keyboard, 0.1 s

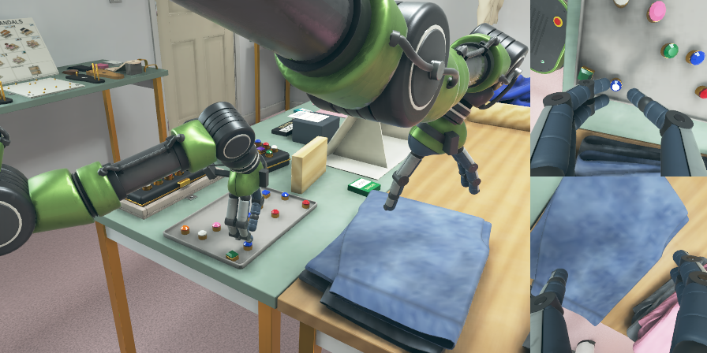R 281 343 669, 12 98 15, 97 -15 20, 126, tips 0 -75 146, 12 74 147, -12 74 147. L -36 456 738, 0 100 0, 41 0 91, 21, tips 0 19 146, 12 -19 146, -12 -19 147. Camera 503, 0 42 91, 100 1 0

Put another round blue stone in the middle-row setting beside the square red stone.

-
